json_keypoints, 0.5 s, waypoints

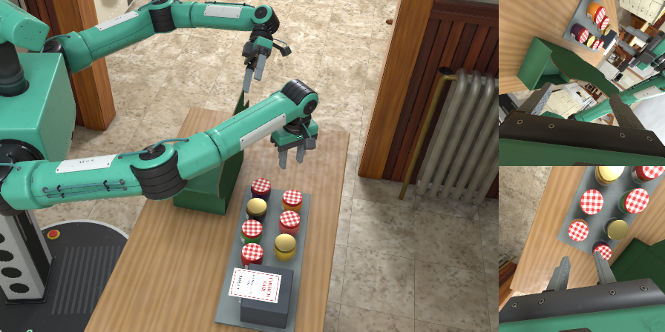R 762 -139 187, 0 0 -100, -91 -41 0, 41. L 674 139 237, -24 -85 -47, 27 -53 81, 98. Base. Camera 568 -1121 1172, 6 70 -71, 100 -6 3
{"right": {"points": [762.8, -139.5, 307.1, 790.2, -126.6, 187.1, 734.8, -151.2, 187.1]}, "left": {"points": [702.8, 240.2, 293.9, 690.2, 107.4, 284.4, 658.1, 169.6, 189.4]}, "base": [0.0, 0.0, 0.000]}

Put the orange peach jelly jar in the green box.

{"right": {"points": [778.5, -156.3, 190.2, 826.1, -134.6, 70.2, 730.3, -177.2, 70.2]}, "left": {"points": [703.2, 240.1, 293.7, 690.7, 107.3, 284.3, 658.5, 169.5, 189.3]}, "base": [-0.1, 0.0, 0.000]}
